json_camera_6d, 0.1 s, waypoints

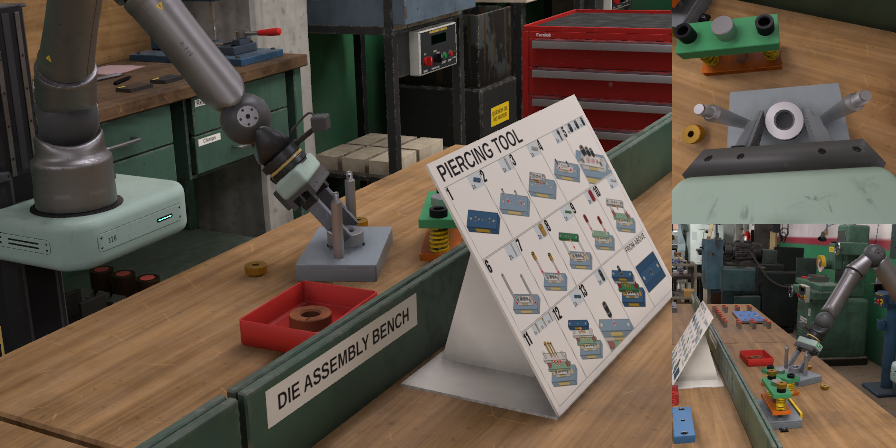R 14 5 1711, 67 73 10, -17 29 -94, 55. Base. Camera 552, -5 -96 -29
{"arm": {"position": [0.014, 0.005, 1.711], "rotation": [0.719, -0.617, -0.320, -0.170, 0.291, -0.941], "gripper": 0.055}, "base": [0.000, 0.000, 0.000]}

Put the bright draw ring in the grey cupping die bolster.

{"arm": {"position": [0.015, 0.013, 1.713], "rotation": [0.717, -0.620, -0.319, -0.164, 0.295, -0.941], "gripper": 0.040}, "base": [0.000, 0.000, 0.000]}
